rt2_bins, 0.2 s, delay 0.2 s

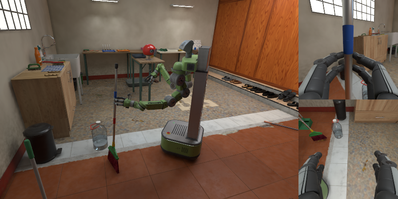R 547 -222 713, 49 45 -74, 67 -74 0, 126, tips 18 -74 147, 18 74 147, -18 74 147, -18 -74 147. L 561 527 743, 99 13 9, 14 -98 -11, 15, tips 18 15 146, 18 -16 146, -18 -15 146, -18 16 145. Base. Camera -233 1716 1347, 34 -86 -39, -93 -37 2

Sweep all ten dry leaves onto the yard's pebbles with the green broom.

0 128 128 128 128 128 128 0 128 128 128 128 128 128 128 128 128 128 128 128 149 131 135 130 128 144 255 128 128 128 128 128 128 128 128 128 128 128 128 128 128 128
